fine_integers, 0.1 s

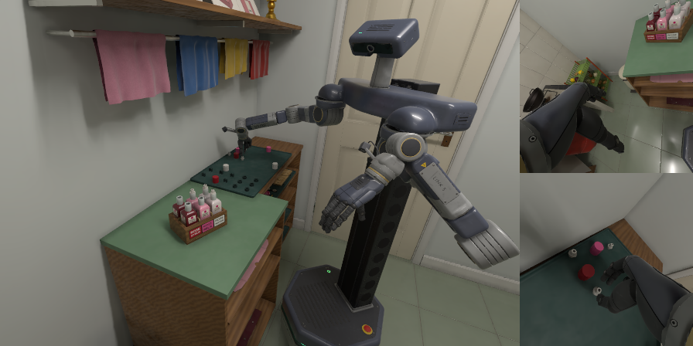R 341 -708 58, 0 0 -100, -42 -91 0, 26, tips 15 26 124, 23 67 125, 6 67 125, -10 40 66, -22 39 59. L 293 293 265, 0 0 -100, -100 0 0, 96, tips 15 12 123, 21 -106 124, 4 -106 125, -13 -107 122, -28 -104 102. Base. Camera 677 765 678, -26 -85 -45, -96 28 4
34128,-70836,5810,30647,-6802,60,2568,1523,2643,12413,2342,6709,12497,593,6712,12531,-984,4007,6577,-2160,3945,5931,29296,29283,26453,-22216,22211,23,9600,1509,1203,12308,2107,-10567,12423,400,-10621,12530,-1251,-10690,12154,-2812,-10438,10221,0,0,0

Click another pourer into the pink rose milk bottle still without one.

34013,-70968,4308,30654,-6776,43,2567,1520,2644,12413,2328,6767,12513,596,6789,12547,-989,3999,6566,-2136,3943,5905,29325,29272,26443,-22221,22218,5,9600,1509,1203,12308,2107,-10566,12423,400,-10620,12530,-1251,-10690,12154,-2811,-10438,10221,-3,-2,1
